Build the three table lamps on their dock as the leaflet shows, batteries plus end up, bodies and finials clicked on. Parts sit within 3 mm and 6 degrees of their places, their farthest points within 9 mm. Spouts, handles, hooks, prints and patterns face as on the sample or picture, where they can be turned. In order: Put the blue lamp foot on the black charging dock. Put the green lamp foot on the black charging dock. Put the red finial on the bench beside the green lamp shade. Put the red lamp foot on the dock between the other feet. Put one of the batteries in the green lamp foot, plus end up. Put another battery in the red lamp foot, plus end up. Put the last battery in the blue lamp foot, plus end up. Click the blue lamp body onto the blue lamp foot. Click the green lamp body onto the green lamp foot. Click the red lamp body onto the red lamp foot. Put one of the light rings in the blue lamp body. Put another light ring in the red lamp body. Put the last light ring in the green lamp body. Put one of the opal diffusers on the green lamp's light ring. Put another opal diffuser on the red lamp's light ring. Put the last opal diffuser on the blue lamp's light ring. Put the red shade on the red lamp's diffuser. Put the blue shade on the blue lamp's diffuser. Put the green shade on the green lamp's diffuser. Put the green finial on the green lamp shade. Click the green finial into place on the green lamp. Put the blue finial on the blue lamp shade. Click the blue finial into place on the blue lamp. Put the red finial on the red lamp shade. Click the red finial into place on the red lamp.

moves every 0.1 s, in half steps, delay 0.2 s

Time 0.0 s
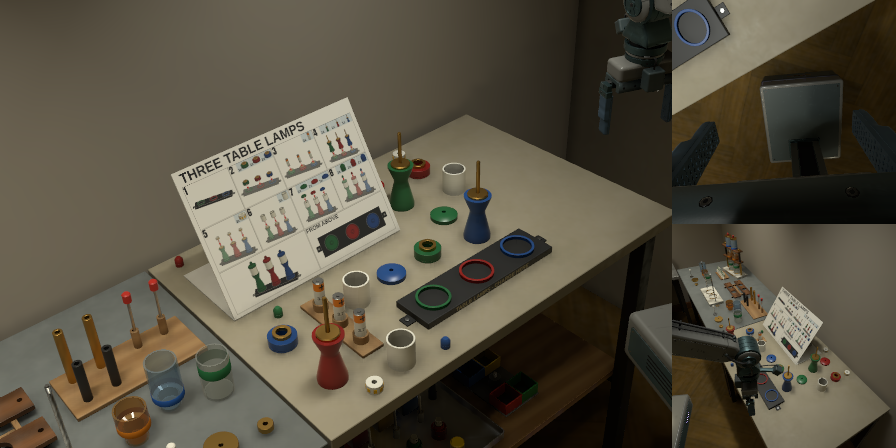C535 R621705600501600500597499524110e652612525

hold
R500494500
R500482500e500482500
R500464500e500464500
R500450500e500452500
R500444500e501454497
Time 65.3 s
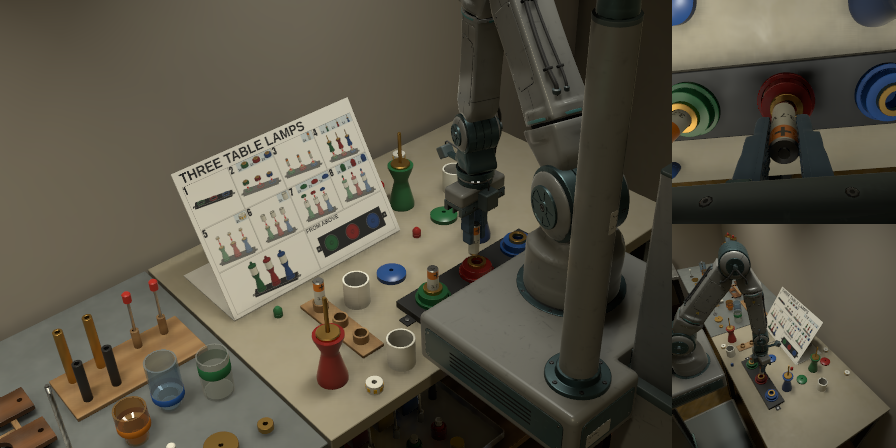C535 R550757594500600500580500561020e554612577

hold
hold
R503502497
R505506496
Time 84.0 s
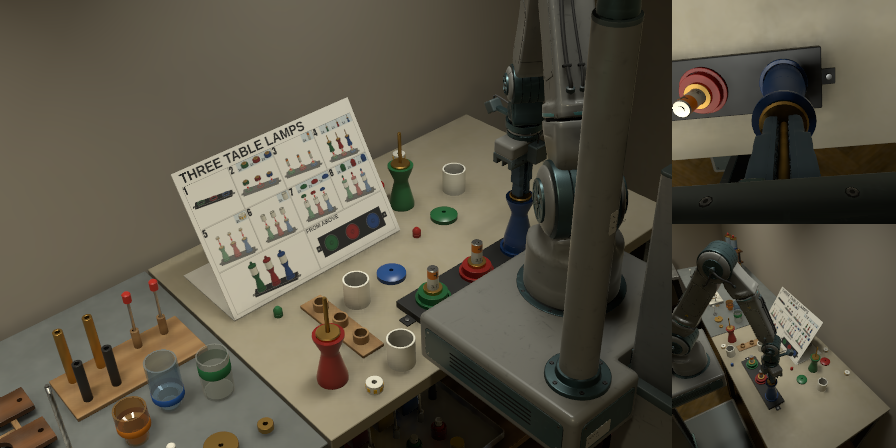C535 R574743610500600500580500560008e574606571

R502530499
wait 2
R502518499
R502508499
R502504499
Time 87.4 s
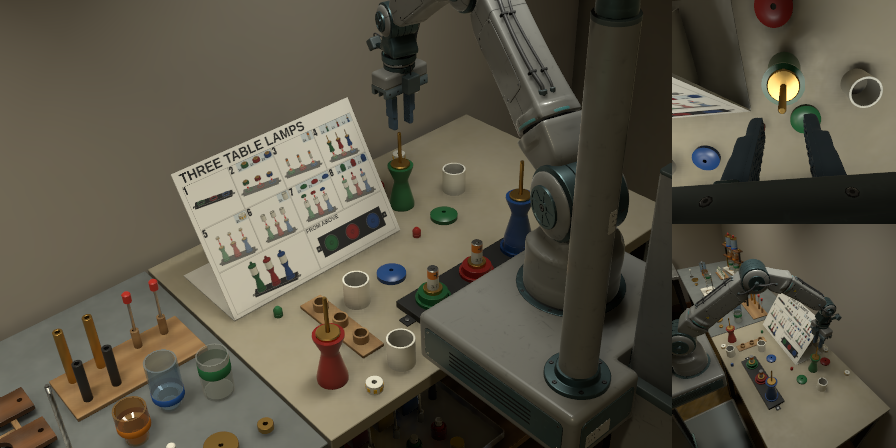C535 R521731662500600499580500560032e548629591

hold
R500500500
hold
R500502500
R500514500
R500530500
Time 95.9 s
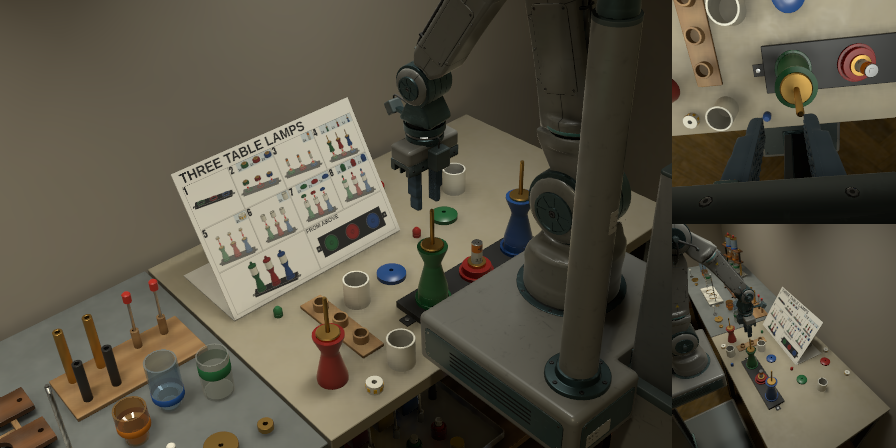C535 R521719570500600500580500560032e562592532

R413522421
R413524421
R412524419
R413524421
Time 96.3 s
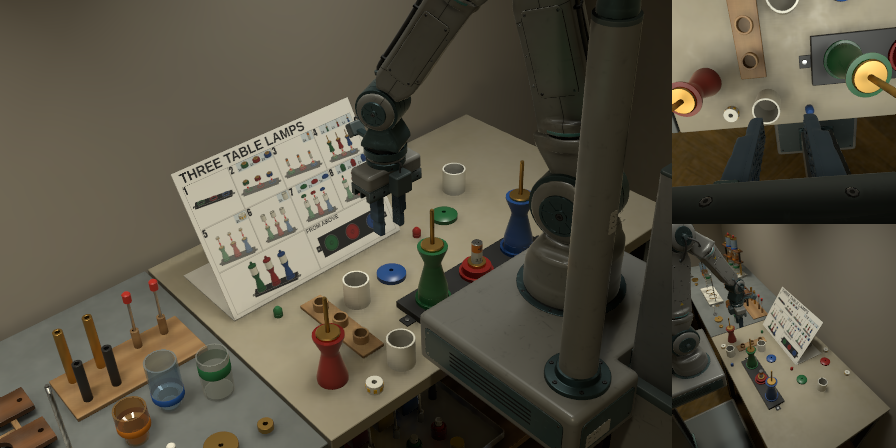C535 R503722554500600500580500560032e552594533

R416524424
R425524431
R444526450
R466524470500500500500
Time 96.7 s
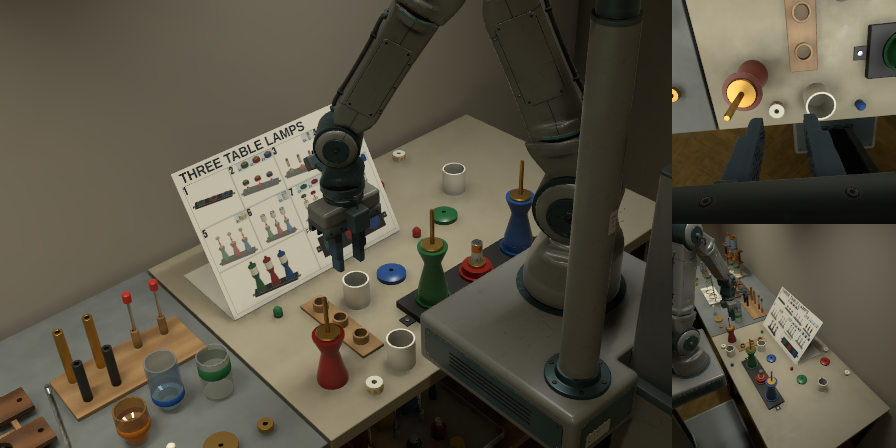C535 R486727538500600500580500560032e537599532

R485518486
R494510496
hold
hold
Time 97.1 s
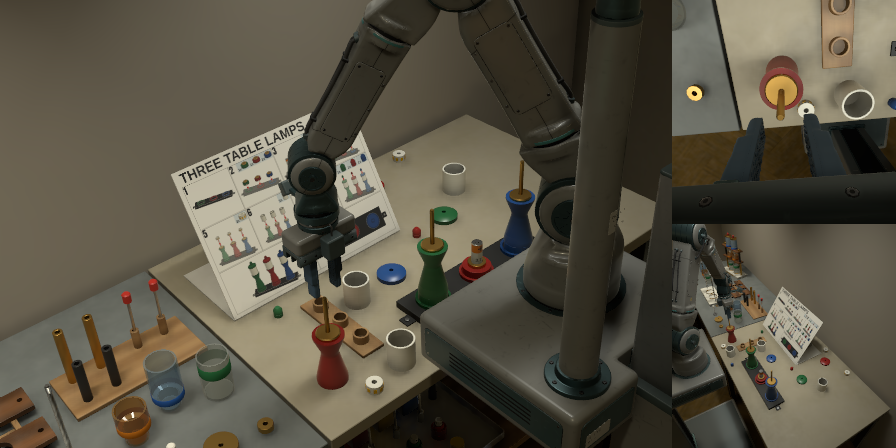C535 R479731532500600500580499560032e531602532

hold
hold
R500514500
R500532500
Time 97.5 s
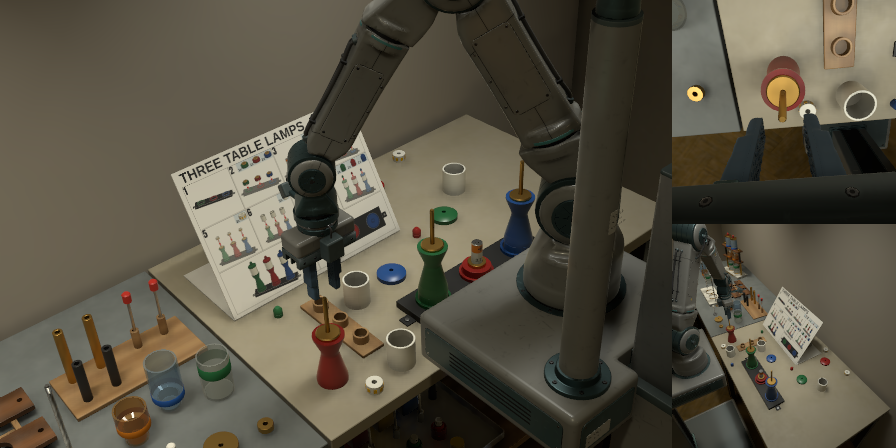C535 R479731532500600500580500560032e531602532

R500554500
R498568501
R500572500
R500566500
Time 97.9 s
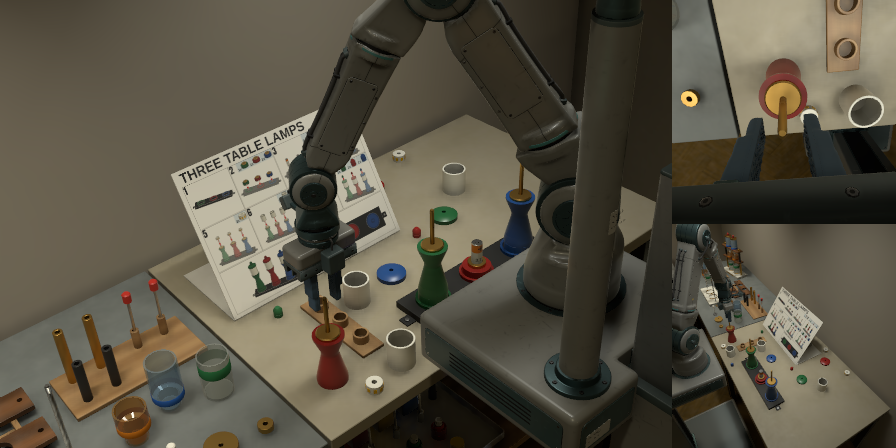C535 R479741532500600500580500560032e524607533

R500548500
R500530500
R501516502
hold
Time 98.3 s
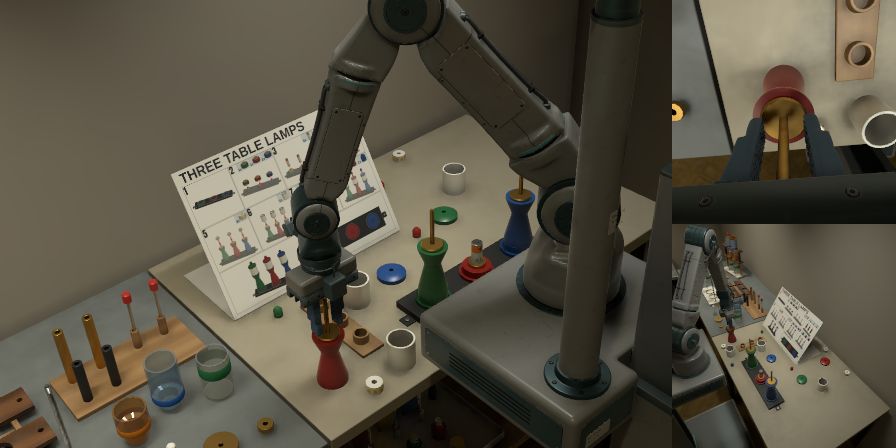C535 R479752532500600500580500560032e515613533

R500502500
hold
R500500500500500500469
hold
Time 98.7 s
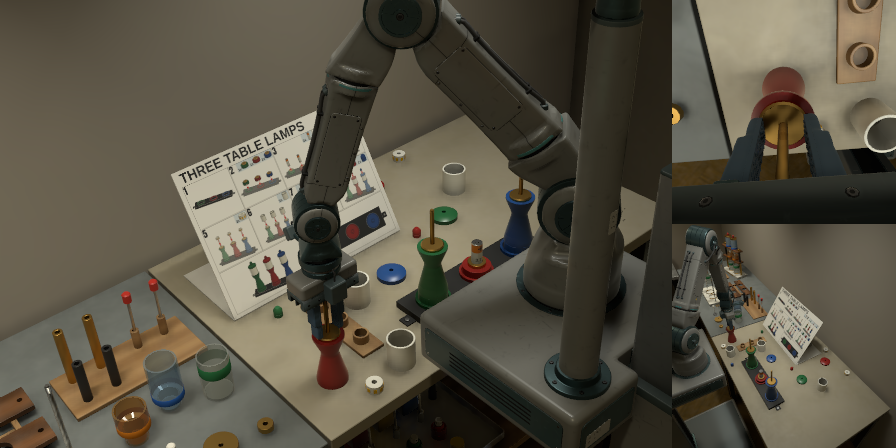C535 R479753532500600500580500560032e514613533

hold
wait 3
R503482501
R503460508
R507434527
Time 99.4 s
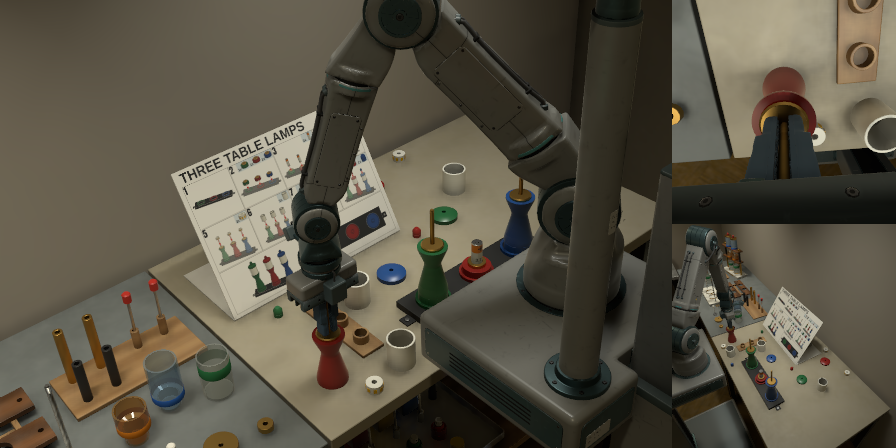C535 R479753532500600500580500560008e515613533

R513420548
R519422572
R524434587
R526448597
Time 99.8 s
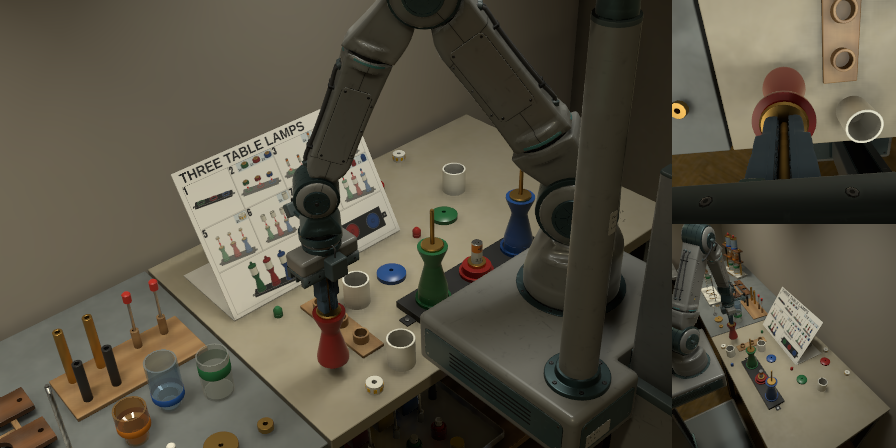C535 R481739539500600500580500560008e528604537

R527458601
R530464602
R536466602
R545464599
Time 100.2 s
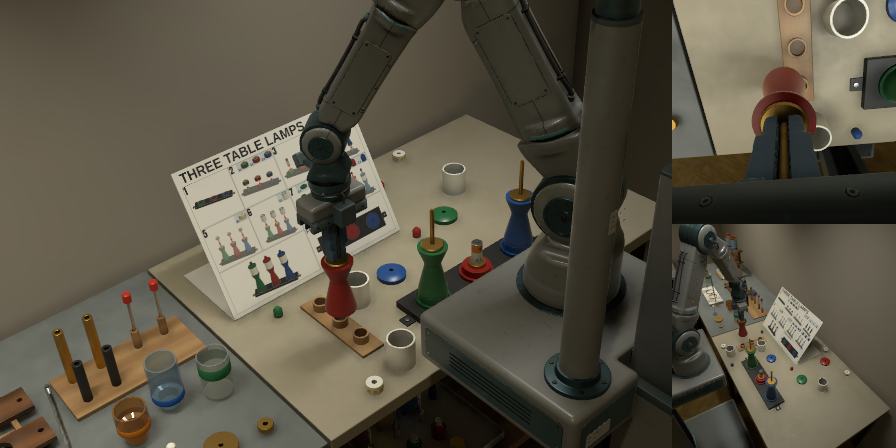C535 R486729559500600500580500560008e539601543

R557464590
R568464580
R580464569
R590464557
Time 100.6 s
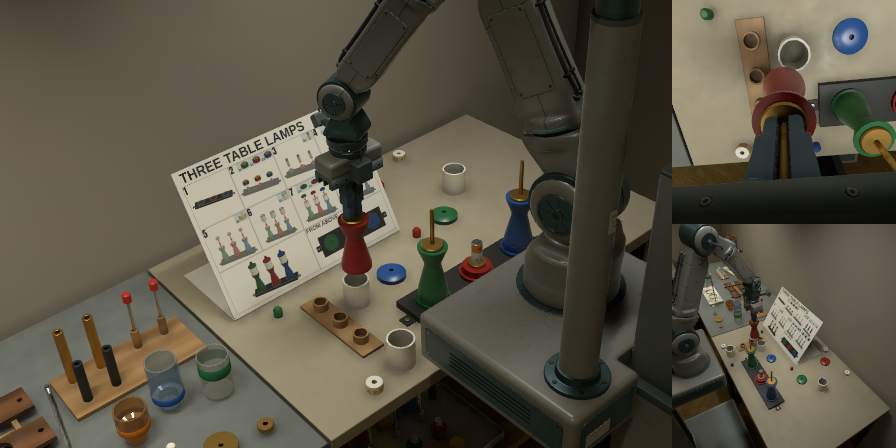C535 R496722578500600500580500560008e548598546

R596464545
R602466530500500500500
R607470520
R611476514
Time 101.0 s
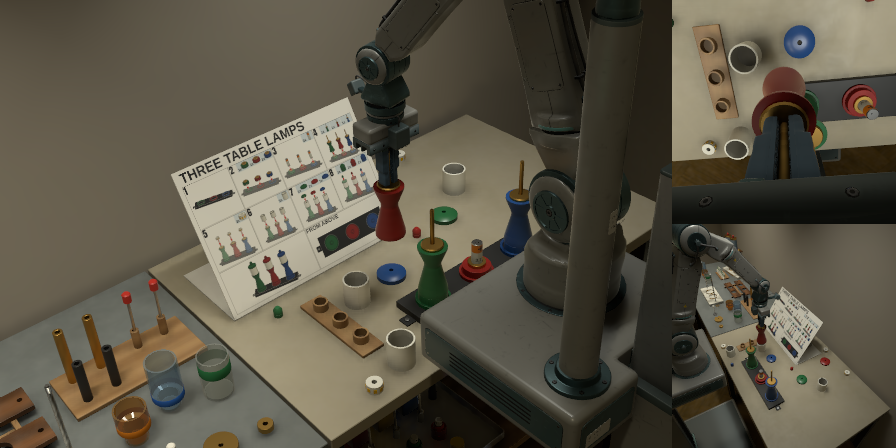C535 R515715589500600500580500560008e560594542

R610486512
R603508510
R593530510
R570554507
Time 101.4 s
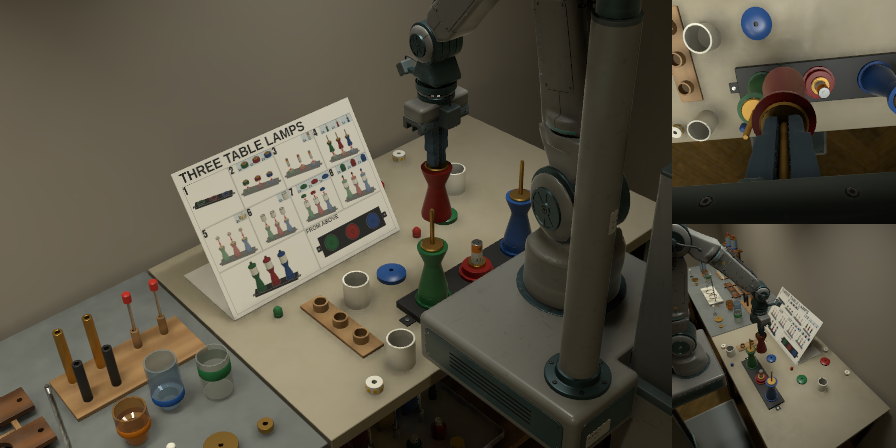C535 R537711591500600500580500560008e568592535

R546568505
R524562502
R511544500
R503522501
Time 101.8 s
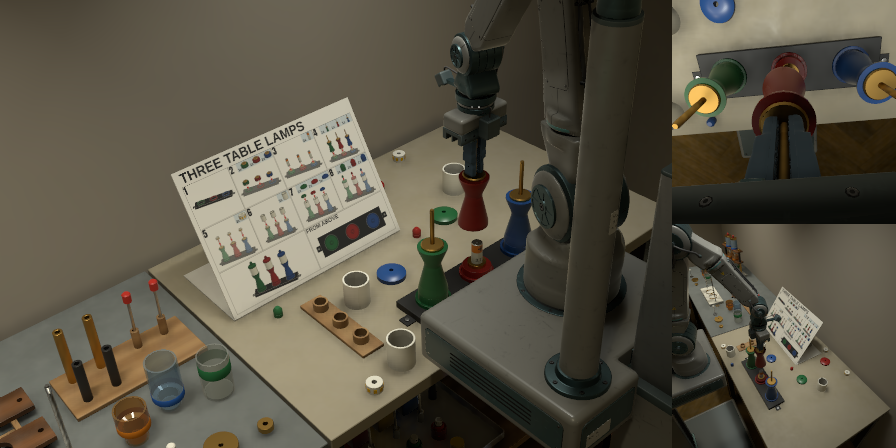C535 R550722592500600499580500560008e567594544

R500510500
hold
hold
hold
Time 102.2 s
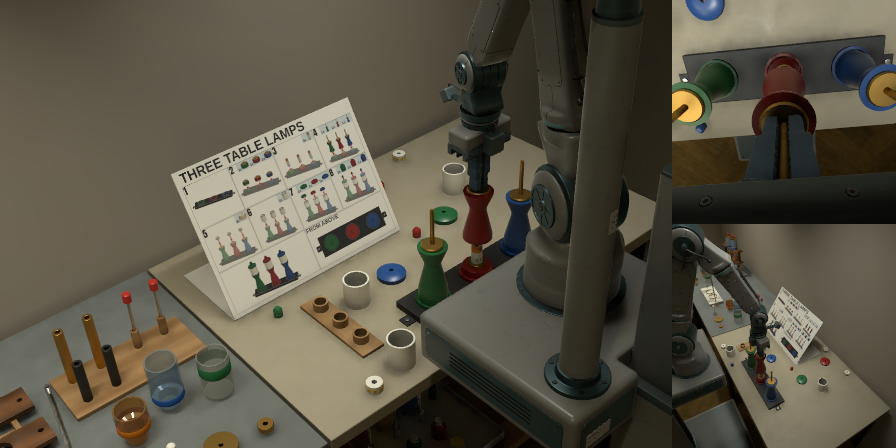C535 R551727593500600500580500560008e566595547

R500518500
R501538502
R501558502
R501564502
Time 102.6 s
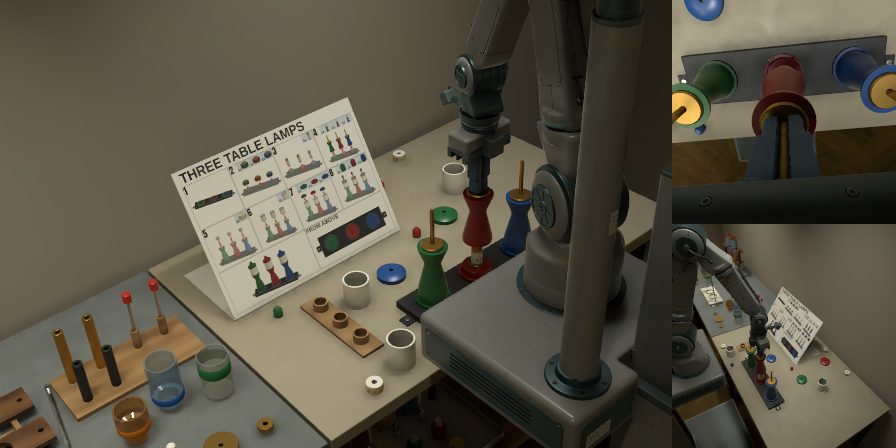C535 R551731593500600500580500560008e565596550

R501554497
R500534500
R500516500
R500506500
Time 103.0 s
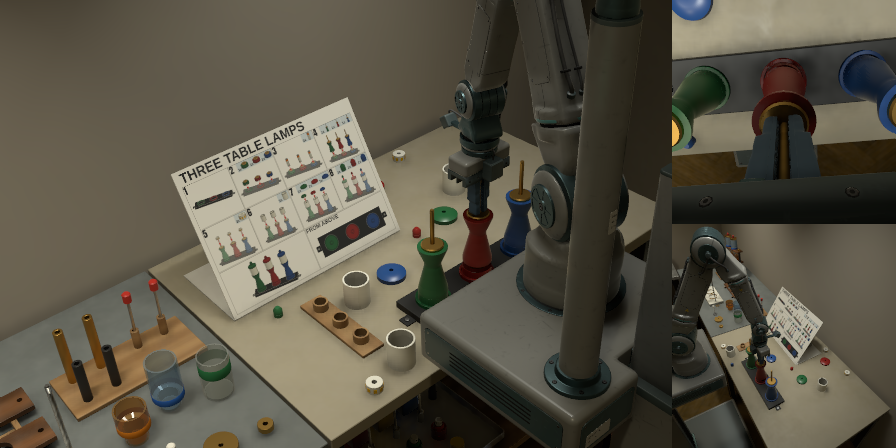C535 R551741593500600499580500560008e561601561

R500502500
hold
hold
hold
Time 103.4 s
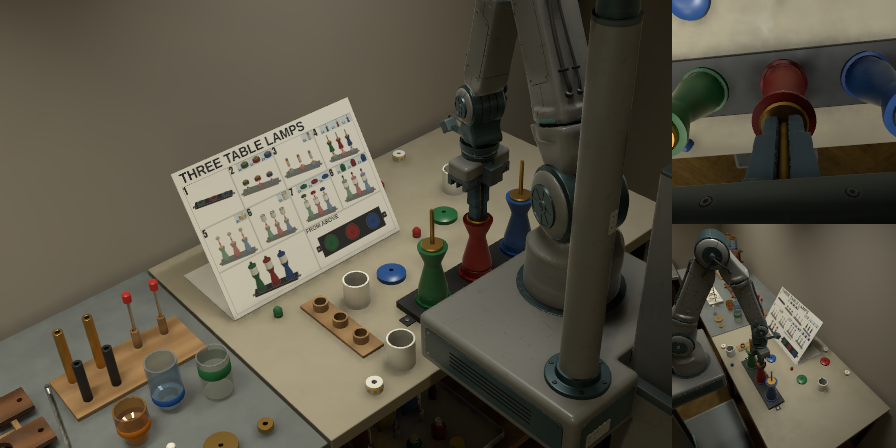C535 R551742593500600500580500560008e561602563

R502506499
R502514499
R500520500
R500526500
R500530500
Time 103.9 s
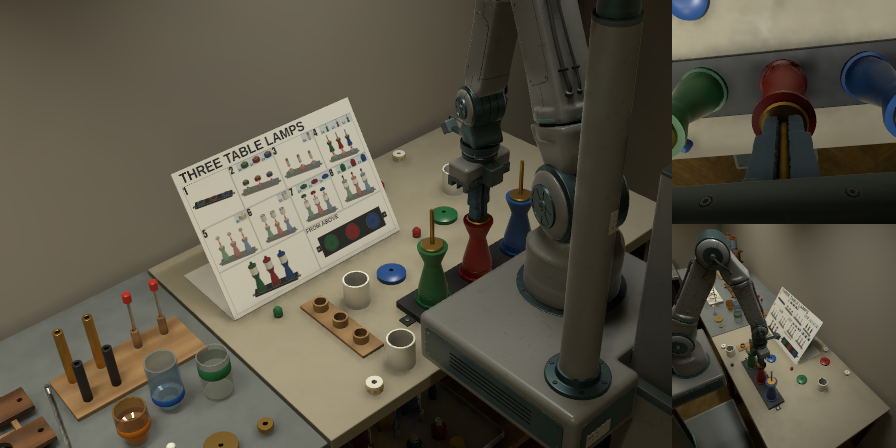C535 R551743593500600500580500560008e561602563

R502532499
hold
R500530500500500500500
hold
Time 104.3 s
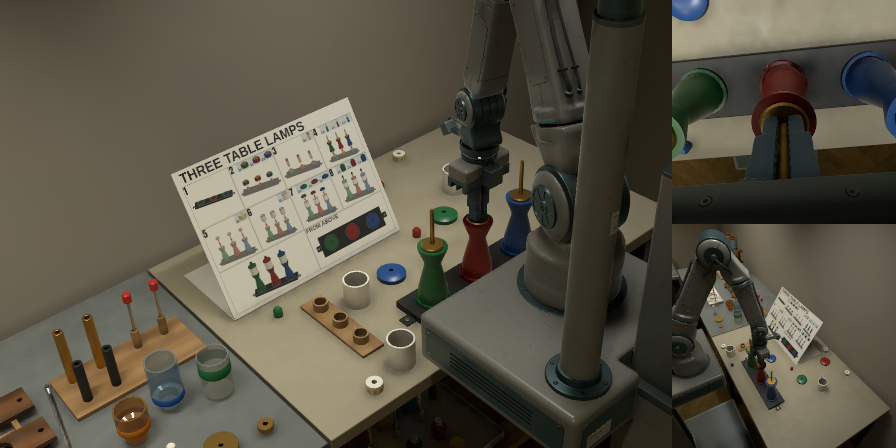C535 R551743593500600500580500560008e560603564

hold
R502520499
R502510499
R502504499
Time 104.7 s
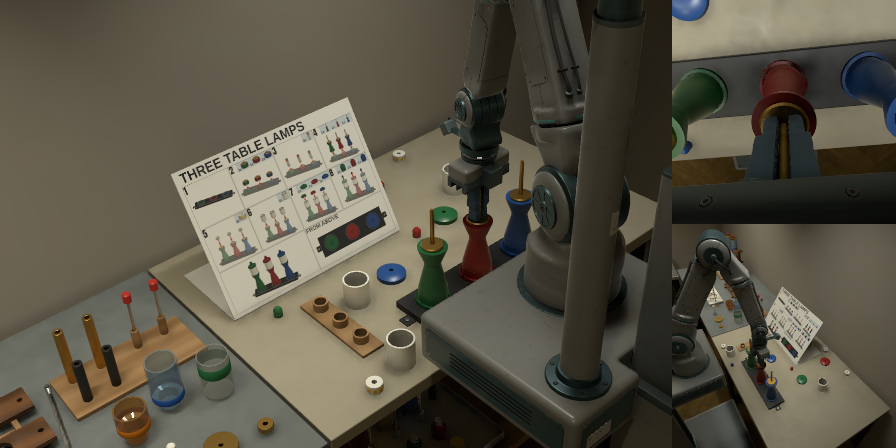C535 R551743593500600500580500560008e560603564

R500500500500500500520
hold
hold
hold
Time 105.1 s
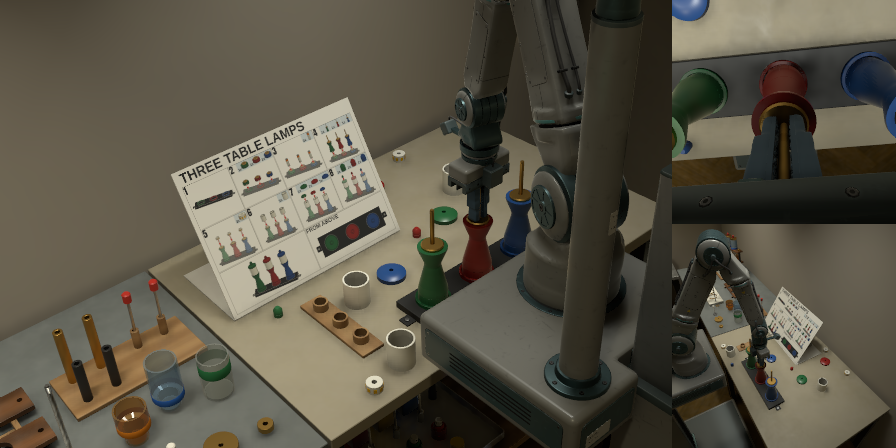C535 R551743593500600500580500560028e561602563

R500496500
R500478500
R500456500
R502424499
R498402501500500500522
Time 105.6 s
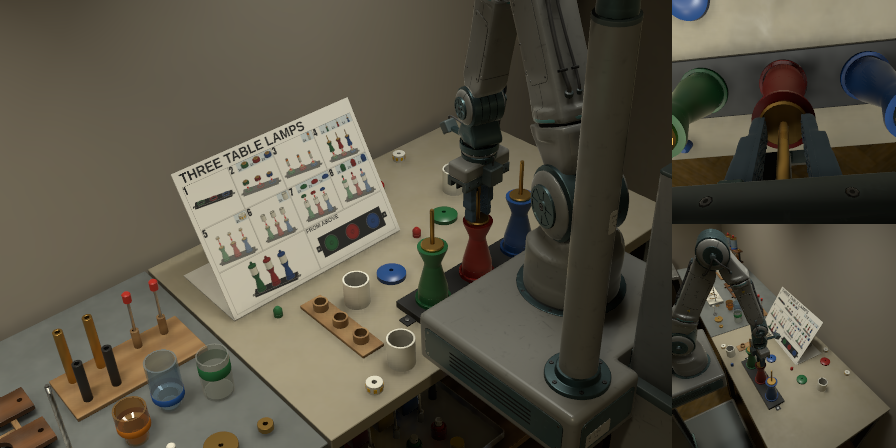C535 R551741593500600500580500560028e562600559

R488400508
R475416519498496501500
R451438543497490499500
R428456561497482499500
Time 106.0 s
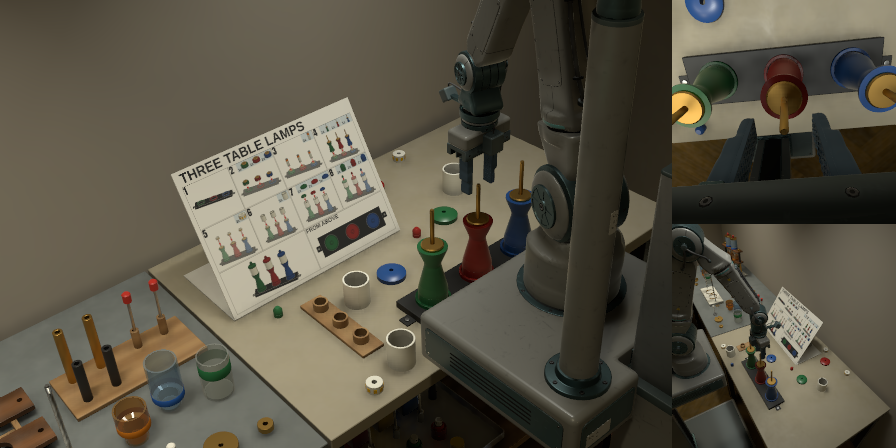C535 R550722594500600501580500560050e567593542

R413472571497476497500
R410482576497474497500
R414486581497474497500
R417488584497474499500
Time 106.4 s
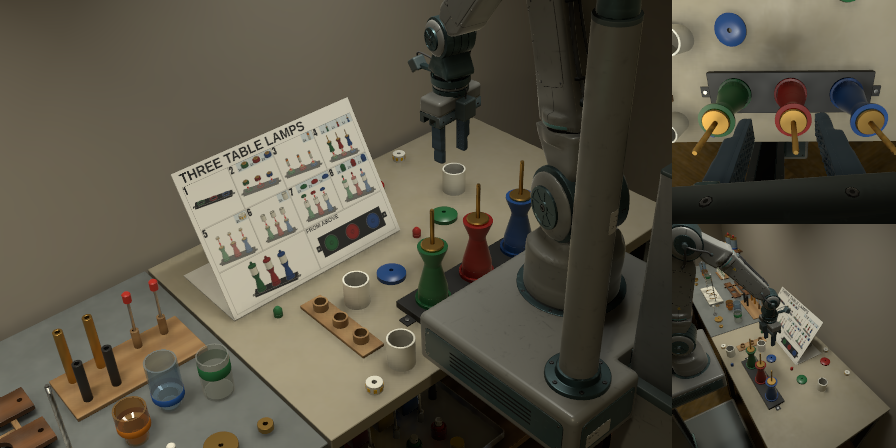C535 R535713606502600498571500570050e562596550

R425488588497474499500
R431488592499474498500
R440488593499474498500
R447488589499476498500
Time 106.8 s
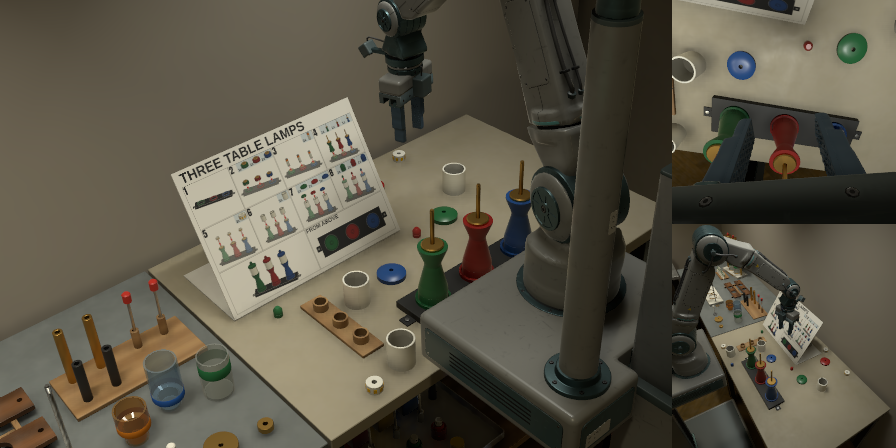C535 R519711624504600497557500582050e553605565

R463492570499482498500
R477496548500488500500
R488498527
R494500513502496499500
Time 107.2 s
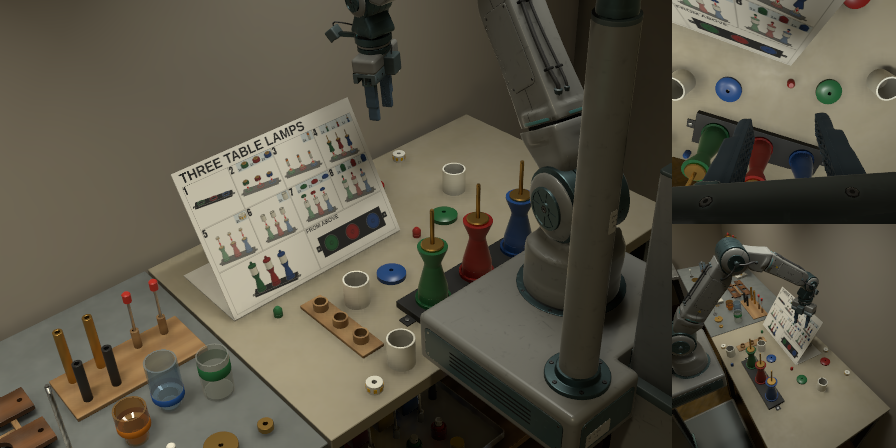C535 R510709640507600496544500590050e548613575

hold
R498500501
hold
hold
